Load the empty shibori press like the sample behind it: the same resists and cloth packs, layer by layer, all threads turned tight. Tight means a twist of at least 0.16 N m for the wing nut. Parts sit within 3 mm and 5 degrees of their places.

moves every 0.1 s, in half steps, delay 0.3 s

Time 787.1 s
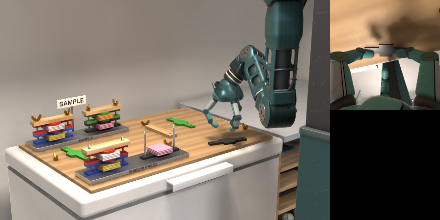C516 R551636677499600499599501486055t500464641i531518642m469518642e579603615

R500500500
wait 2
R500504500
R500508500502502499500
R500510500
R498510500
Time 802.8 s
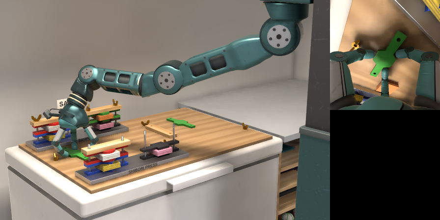C516 R430646650500600500573500568051t500467639i529517639m471517639e505584640

hold
Ri498499498m502499498
Rt500502498
Rt500504498i495497496m504497496
Rt500506496
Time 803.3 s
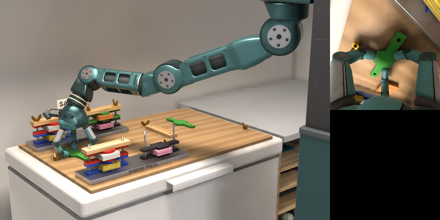C516 R430647650500600500573500568045t500468639i526515638m474515638e505583640

Ri496498497
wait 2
R498496500
R500486500i496497498m504497498e500484500
R500472500t500507497i495497497m505497497e500470500
R500458500e500460500
R500448500t500508497i494496497m506496497e500462500
R500448500e502464500
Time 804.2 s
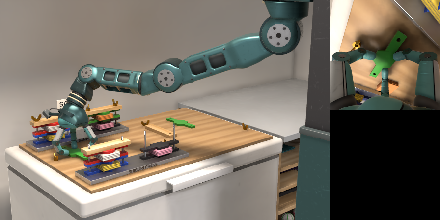C516 R429645650500600500573500568043t500468637i525514636m475514636e505582640

R502458500t500509496i493495497m507495497e502464500
R500462500t500510495i493495496m507495496e500460500
R500462500t500511495i492494496m508494496e500460500
R500460500t500512494i492494495m508494495e500460500
R500462500i491493495m509493495e500460500
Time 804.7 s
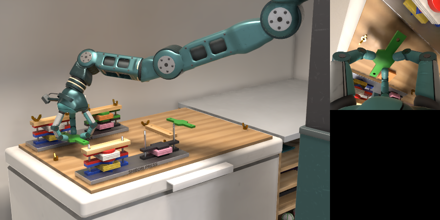C516 R430633650500600500573500568042t500468638i524514636m476514636e505572640

R500462500i490493494m510493494e500462500
R500462500i491493494m509493494e500462500
R500462500t500513493i491493494m509493494e500462500
R500464500i491493494m509493494e500462500
R502470500i491493495m509493495e500462500
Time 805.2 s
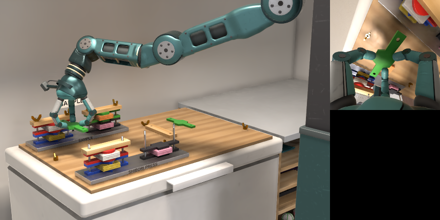C516 R429622650500600500573500568042t500468638i524514636m476514636e505560640

R502484500i491493495m509493495e500468500
Rt500512493i491493495m509493494
Ri491492495m509493494
R498498500i491492495m509492495
Ri491492495m509492495
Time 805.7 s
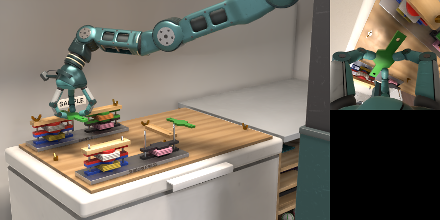C516 R430616650500600500573500568042t500468638i524514636m476514636e505552640

Ri491492495m509492495
R502488499i491492494m509492494
R502472499500498500500i491492494m509492494
R501468496500490502500i491492495m509492495
R502476492501484504500i492492495m509492495
